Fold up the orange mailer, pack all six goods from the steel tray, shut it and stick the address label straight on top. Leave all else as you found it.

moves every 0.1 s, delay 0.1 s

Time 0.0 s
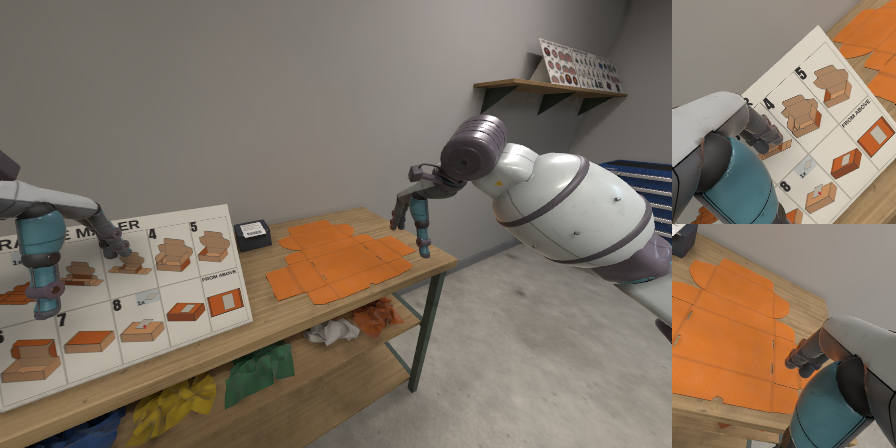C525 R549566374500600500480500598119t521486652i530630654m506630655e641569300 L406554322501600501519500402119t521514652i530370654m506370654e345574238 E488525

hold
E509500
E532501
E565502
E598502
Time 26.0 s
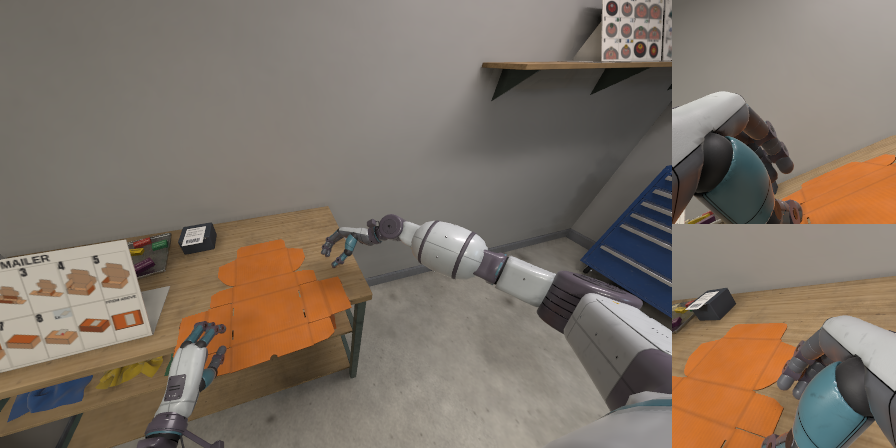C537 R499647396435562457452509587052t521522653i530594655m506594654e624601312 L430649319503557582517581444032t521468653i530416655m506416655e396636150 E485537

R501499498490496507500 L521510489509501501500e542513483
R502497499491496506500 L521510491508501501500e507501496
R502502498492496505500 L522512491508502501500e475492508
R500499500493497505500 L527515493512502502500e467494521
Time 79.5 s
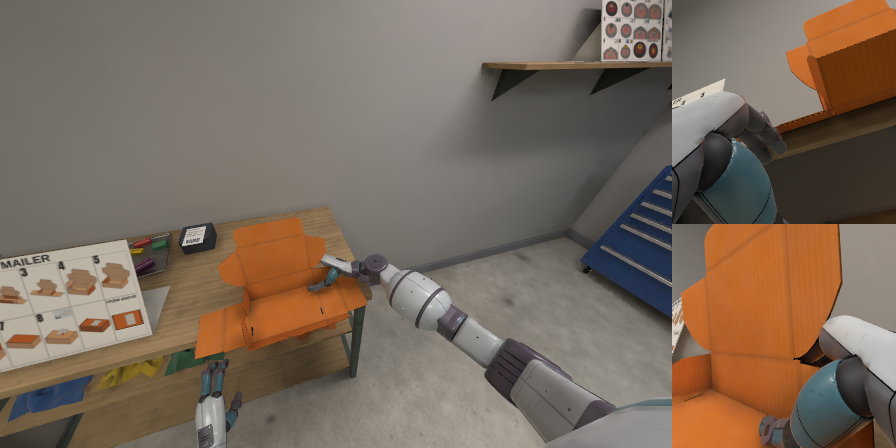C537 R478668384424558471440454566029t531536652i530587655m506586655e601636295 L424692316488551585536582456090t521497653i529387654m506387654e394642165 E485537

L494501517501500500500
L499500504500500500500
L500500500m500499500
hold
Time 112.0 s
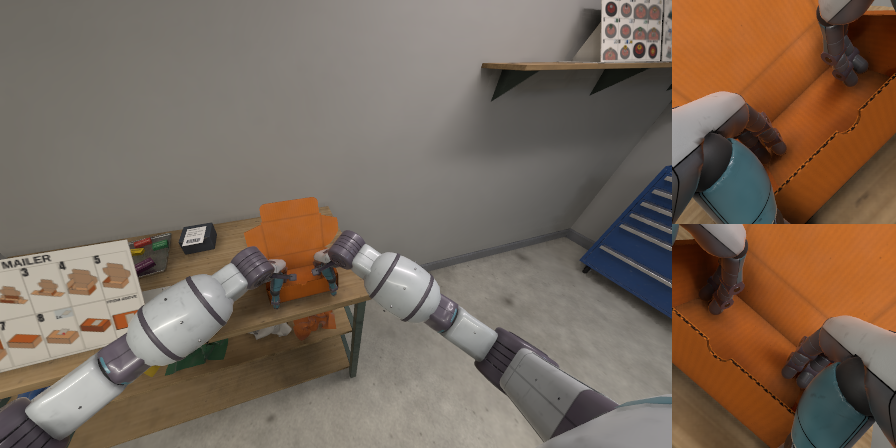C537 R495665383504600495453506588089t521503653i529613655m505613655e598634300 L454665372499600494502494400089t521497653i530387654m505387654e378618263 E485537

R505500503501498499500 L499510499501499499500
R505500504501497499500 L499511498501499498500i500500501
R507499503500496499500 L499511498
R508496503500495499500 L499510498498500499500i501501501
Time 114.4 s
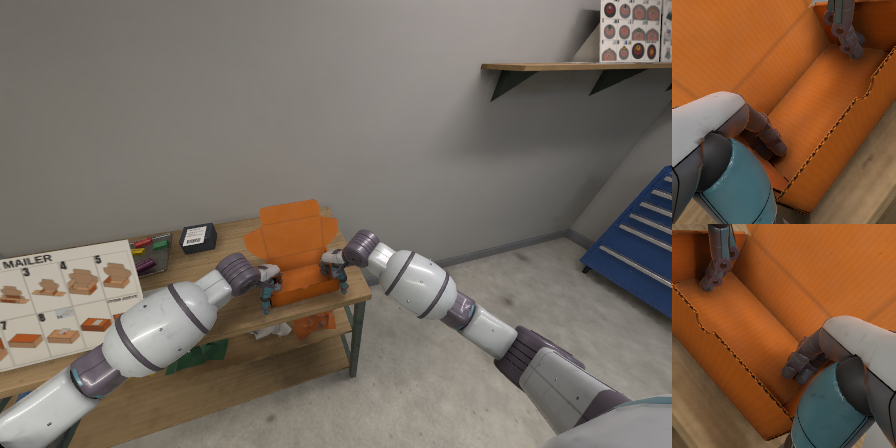C537 R501666384504600498442504581089t521503653i529613655m505612654e605631299 L449666370498600495494495400090t521497653i530389655m506385654e372617258 E485537

R490503499498512499500 L509502505499487501500
R491501498498510499500m496490500 L508502504499489501500t501500500i500497500
R493500498499507499500m497494500e490502503 L506502503498492501500m498512498
R497500499m498499500 Lt501498501i501497500m500506499
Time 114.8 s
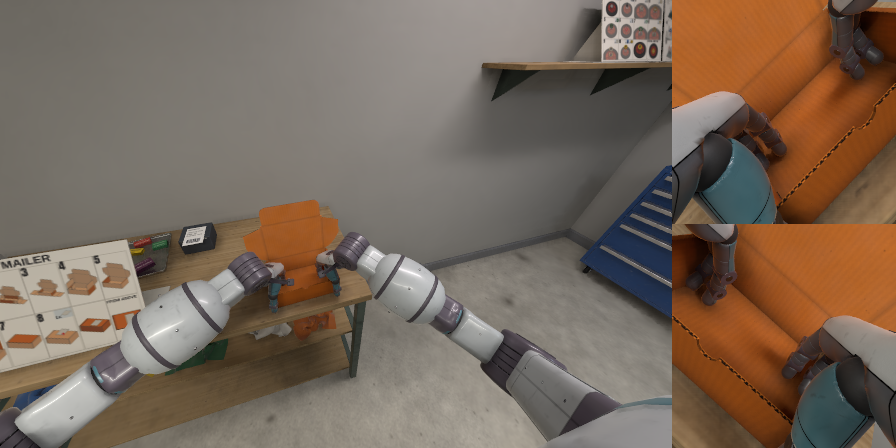C537 R497667383504600496452506587083t521503653i529613655m499601654e600634299 L453666371499600495505495400085t521499653i529388655m500399653e377619261 E485537

R499500500m500503500 L501502500499497501500m501501500
Rm501505500 L500502500i501497499m501498500
Rm502507500 Lt501497500m501496500
R500500500500501500500m502507500 Lm501494501
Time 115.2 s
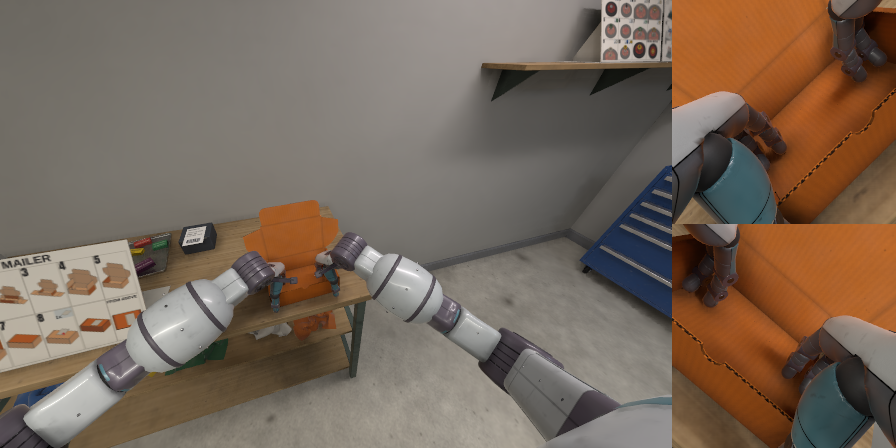C537 R496667383505600496453506588086t522503653i529613655m500607655e600634299 L453666371498600494507495400085t522497653i530385654m501396653e378620261 E485537

Rm502507500 Lm501494501
Rm505505500 Lm502494501
Lt500501500i499501500m502494500
R499500500 L501500500i499501501
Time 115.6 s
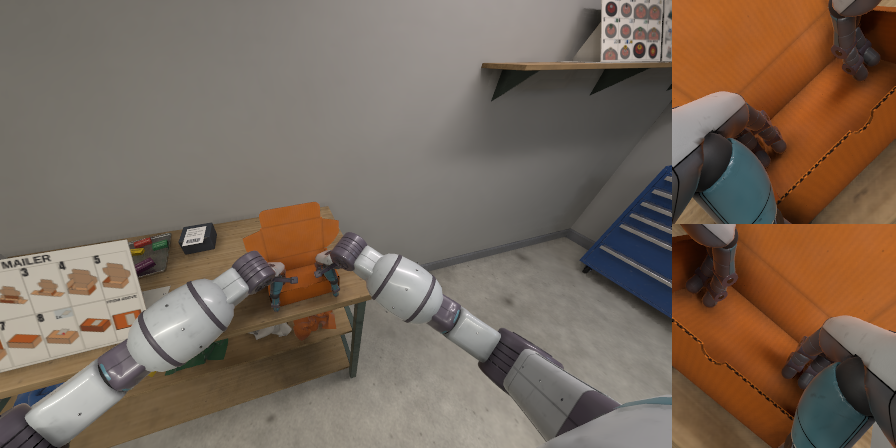C537 R496666383505600496453506588089t522503653i529613655m505613655e599634299 L453666371498600494508494400088t522496653i530385654m503390654e378620261 E485537

R499492499499500501500 L504493498500498499500m502495501
R500482497499499502500 L507483496500496498500i500502501m502498501
R500473497 L507473495500495498500i500501500
R501469497499500502500 L506468496500496499500m501501500
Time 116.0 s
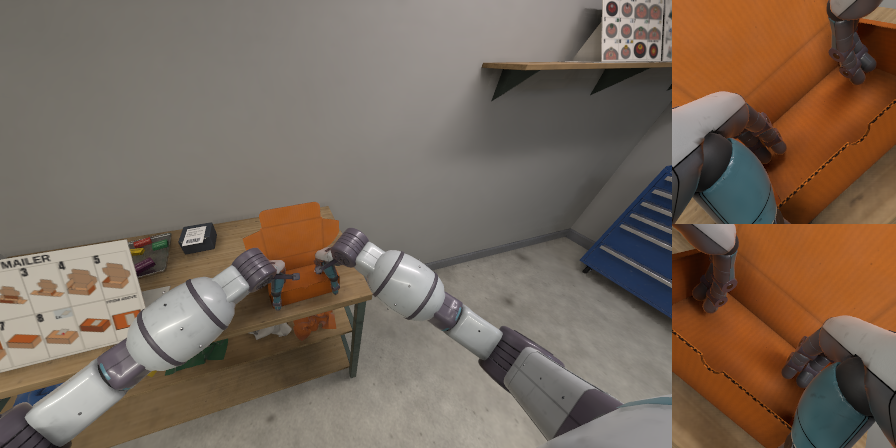C537 R496658382502600495453505588089t522503653i529613655m506613655e600632301 L456658369501600495513495401090t522497653i530387655m506386655e378620262 E485537

R501461499 L503461498500497499500e497487511
R501457501 L501457499
R500469501 L499469501
L500490500
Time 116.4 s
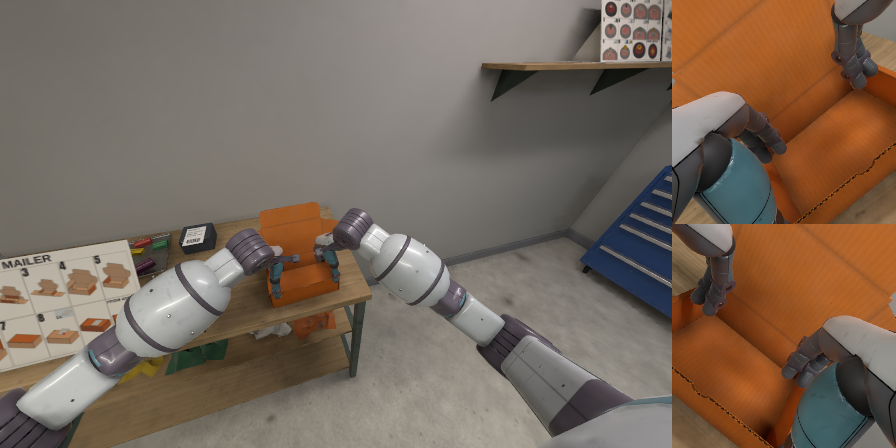C537 R496643382501600495453505588089t522503653i529613655m506613655e600628306 L456644369502600495515495401090t522497653i530387655m506387655e377615267 E485537

hold
hold
R500499500
hold
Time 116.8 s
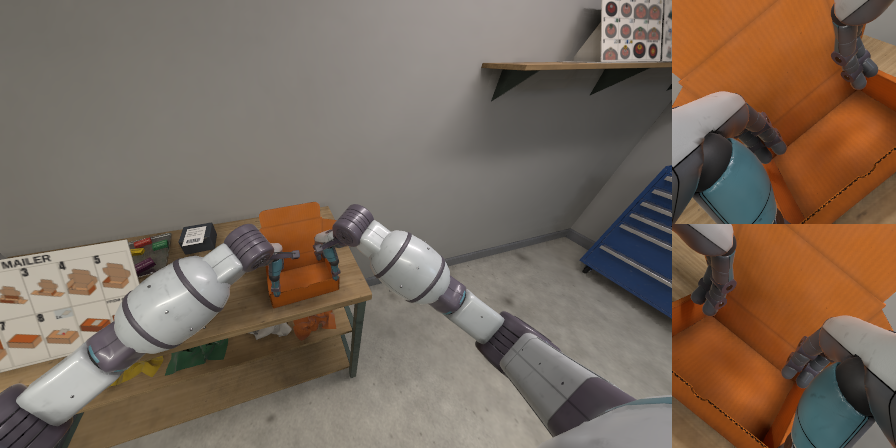C537 R496643382501600494453506588089t522503653i529613655m506613655e600628306 L456643369502600495515494401090t522497653i530387655m506387655e377615267 E485537

R500500499 L499501499
R500500499
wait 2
R505502512502508500500 L488502506502493501500
R510503525503515500500 L476503513503485502500
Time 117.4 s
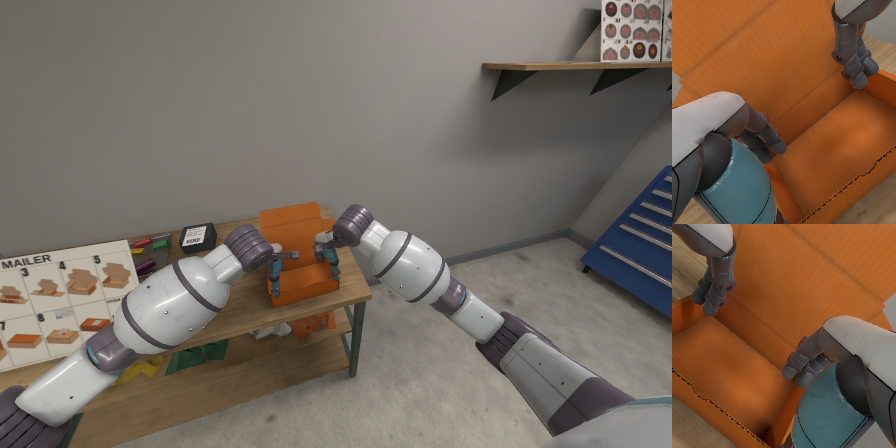C537 R497643384501600496457504590089t522503653i529613655m506613655e599629306 L454644370502600496519496402090t522497653i530387655m506387655e377615266 E485537

R511504529503517500500 L473504516503483502500
R509505526503515500500 L476505515503484502500
R505509515503509500500 L485509509502490501500
R502512505502504500500 L495512502
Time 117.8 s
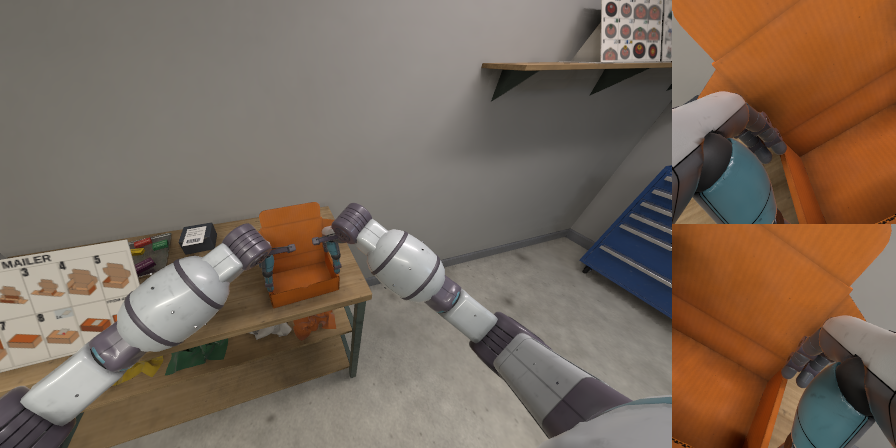C537 R501645393500600498475502597089t522503653i529613655m506613655e596630306 L445646375501600499539499408090t522497653i530387655m506387655e379616266 E485537

R501513500 L500512499e499502498
R501511500 L500512499
R500510500 L499511500
R499511501 L499514500
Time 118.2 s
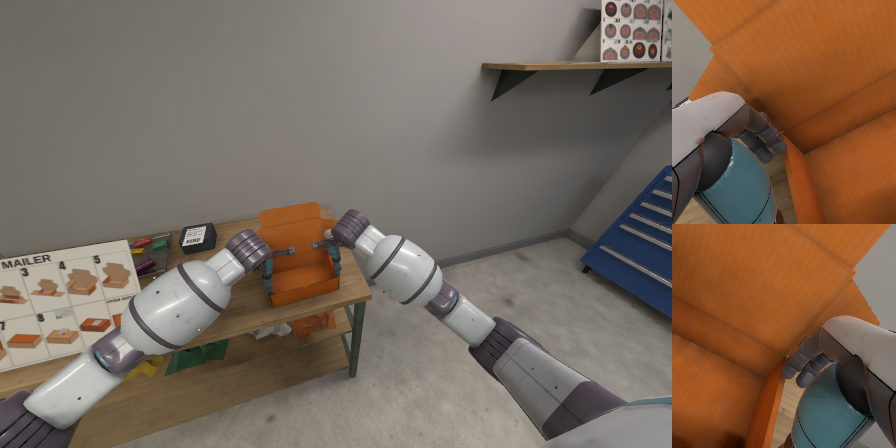C537 R501649394500600500477500597089t522503653i529613655m506613655e596632304 L445649376500600501540501408090t522497653i529387655m506387655e378617266 E485537

R500513501 L499516500t499501500
R500514501i501501500 L499517500
Ri501500500
Li501501500
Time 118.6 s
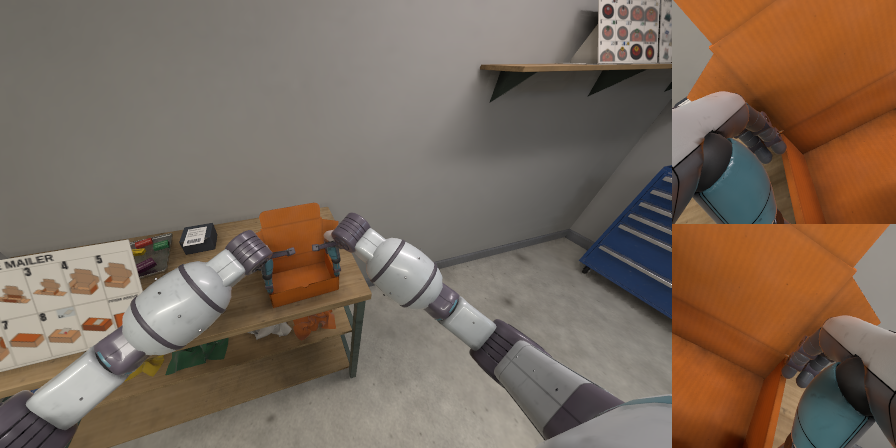C537 R501651395499600502477498597089t522504653i529614654m506613655e596632305 L444650377501600501540500408089t521496653i529386654m506387655e379618267 E485537

Rt500499500
Lt500502500
Rt500498500 Li501502501
R500514503i501498501 Lt499503500
hold
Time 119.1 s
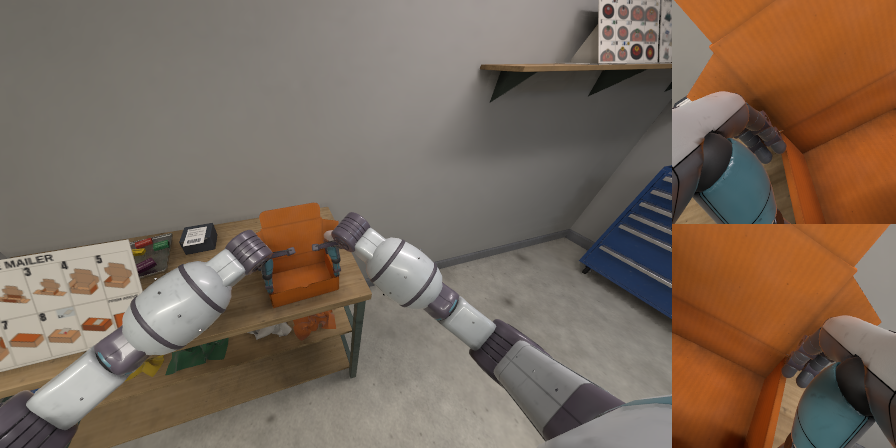C537 R501650395499600501477498597089t522504653i530614654m506613655e596632305 L444649377501600501540500408089t521496653i530386654m506387655e379618267 E485537

R500515503
R500516502t499498500 Lt499504500
Li501503501
Li501503500
L499518501
Lt499504499
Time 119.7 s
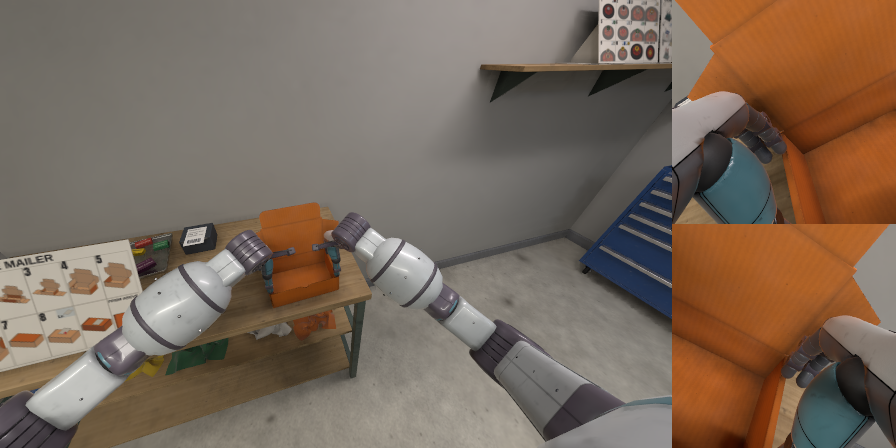C537 R501650395499600502478498597089t522503653i530613655m506613655e596632305 L444649377501600501540500409090t521497654i530387654m506387655e379618267 E485537

R500513501498499499500i500499500 L499515499499501501500
R503498498499495499500e510494501 L499500493501505501500
R507480494500491500500 L499484485502508501500t499504500i500503501
R516463492501489502500 L498472475505508501500t499501500
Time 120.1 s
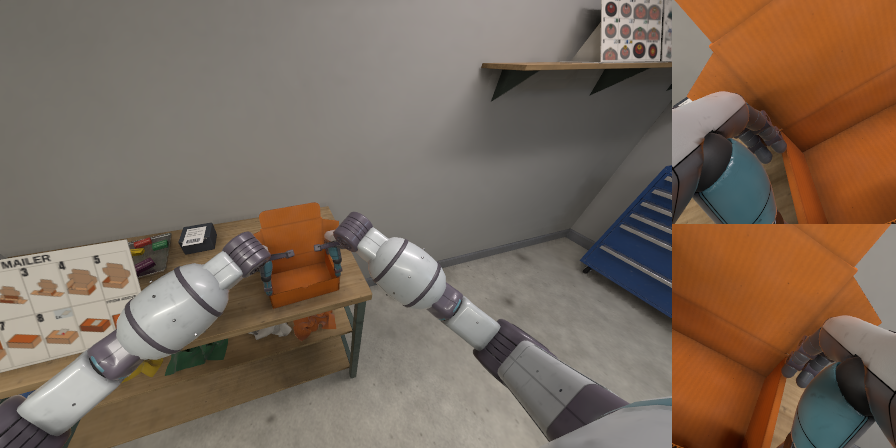C537 R503644391498600502469498595090t521502653i530613655m506613655e601630302 L445644370500600503534503406092t521500653i530389655m506387655e376616261 E485537

R525454490500488503500t499500500 L499470466507507500500t500496500i499503500m500501499e475488473
R532459491498488503500t500501500i500501500 L502484460509505501500t500492501i500505500m500505500e478495466
R535462496497488503500i500499500m500498500 L504493461512502502500t500490501i500508500m500508500e484502465
R535463503498488503500t501504500i500495500m500495500 L506500466514499504500t500489500i500509500m500510500e490508467
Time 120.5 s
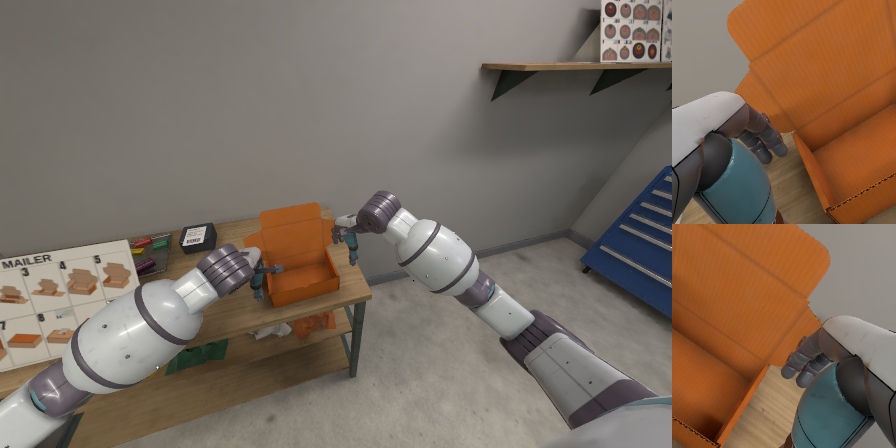C537 R515628390495600501455497589090t521502653i530613655m506613655e614620304 L444637359499598517528517406080t521493654i530394655m506391655e366615250 E485537

R535464508498489502500t501505500 L508505469515498506500t500490500i500510500m500511500
R534462512499490501500i500495500m500495500 L510505469516498507500t500491500i500510500m500511500
R533462515501490501500t500505500 L509504468516497508500t500491500i500511500m500511500
R532462517502490500500t500506500i500496500 L509504468516497508500t500491500i500511500m500510500e504515473
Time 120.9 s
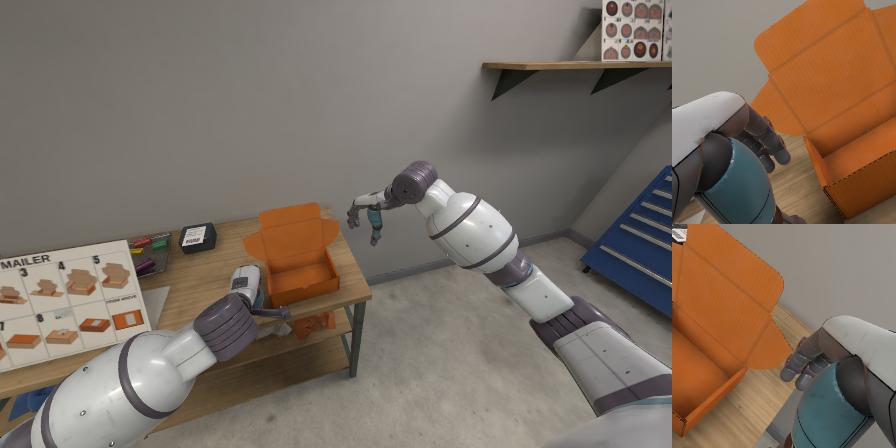C537 R529611394493600501442495581078t522508653i530606655m506607655e625609305 L447637346488591540529542414054t521481654i530407655m506406655e365621237 E485537

R531463519502491499500t500501500i500499500 L509504470516497507500t500491500i500511500m500510500e504513475
R531462521502491499500t499500500i500501500 L507504476513498506500t500490500i500511500m500511500e504511480
R531464521502491500500t500499500 L505506483509499504500t500489500i500506500m500511500
R531463521503491500500i500501500 L503504492505499502500t500489500i500506500m500505500
